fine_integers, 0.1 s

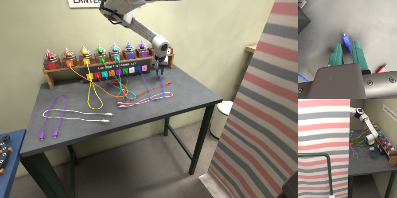R 839 -264 866, 32 -19 -93, -50 -86 0, 22. Base. Camera -33 187 1309, 76 -33 -56, -39 -92 1
83890,-26397,86583,28885,-7789,5618,2167,0,0,0

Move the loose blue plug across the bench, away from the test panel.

84257,-26522,85379,29519,-6034,5731,2167,9,3,1
